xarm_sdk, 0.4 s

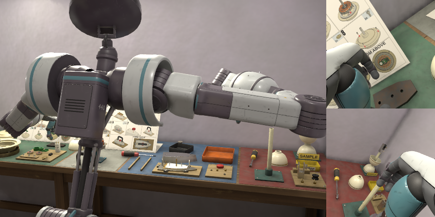R 584 -427 334, 28 -12 -95, 81 -51 30, 61, tips 21 17 153, 34 99 154, 9 99 154. L 755 781 64, -1 1 -100, -99 -10 1, 39, tips 22 -17 145, 22 -99 146, 9 -54 93. Base. Camera -988 -625 677, 92 35 -20, 36 -93 0
right.set_servo_cartesian([584.5, -426.7, 333.9, 162.6, -2.7, 58.6])
right.set_gripper_position(437)
right.move_thumb(21.0, 17.3, 153.0)
right.move_index(33.8, 99.0, 154.4)
right.move_middle(8.7, 98.6, 154.4)
left.set_servo_cartesian([754.8, 781.3, 64.0, 179.7, 0.3, -84.1])
left.set_gripper_position(280)
left.move_thumb(22.2, -17.3, 145.0)
left.move_index(22.1, -99.3, 146.3)
left.move_middle(8.8, -54.5, 93.0)
base.move(0.0, 0.0, 0.0)

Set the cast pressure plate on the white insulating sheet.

right.set_servo_cartesian([584.9, -426.6, 333.6, 162.7, -2.7, 58.6])
right.set_gripper_position(438)
right.move_thumb(20.9, 17.4, 153.0)
right.move_index(33.8, 98.8, 154.4)
right.move_middle(8.7, 98.5, 154.4)
left.set_servo_cartesian([756.2, 779.4, 25.8, 179.2, 0.1, -83.6])
left.set_gripper_position(281)
left.move_thumb(22.3, -17.1, 144.9)
left.move_index(22.1, -99.4, 146.4)
left.move_middle(8.7, -54.6, 93.0)
base.move(0.3, -0.1, 0.0)
